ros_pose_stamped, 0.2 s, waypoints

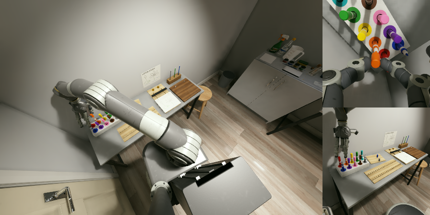R 603 485 944, -5 2 -100, -90 43 5, 12, tips 0 -20 175, 30 95 176, 0 15 177, -30 99 175. Base. Camera 3 130 1702, 48 -21 -85, -40 -92 0
pose: {position: {x: 0.6031, y: 0.4851, z: 0.9440}, orientation: {x: 0.535, y: -0.844, z: -0.021, w: 0.016}}
gripper: {position: 0.0119}
thumb: {thumb_x: 0.0000, thumb_y: -0.0199, thumb_z: 0.1752}
index: {index_x: 0.0303, index_y: 0.0946, index_z: 0.1761}
middle: {middle_x: 0.0000, middle_y: 0.0152, middle_z: 0.1773}
ring: {ring_x: -0.0303, ring_y: 0.0986, ring_z: 0.1751}
base: {forward: 0.0000, left: 0.0000, turn_left: 0.000}

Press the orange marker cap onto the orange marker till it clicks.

pose: {position: {x: 0.6029, y: 0.4905, z: 0.9334}, orientation: {x: 0.535, y: -0.845, z: -0.023, w: 0.012}}
gripper: {position: 0.0000}
thumb: {thumb_x: 0.0000, thumb_y: -0.0094, thumb_z: 0.1713}
index: {index_x: 0.0303, index_y: 0.0945, index_z: 0.1761}
middle: {middle_x: 0.0000, middle_y: 0.0004, middle_z: 0.1716}
ring: {ring_x: -0.0303, ring_y: 0.0987, ring_z: 0.1751}
base: {forward: -0.0011, left: 0.0000, turn_left: -0.001}
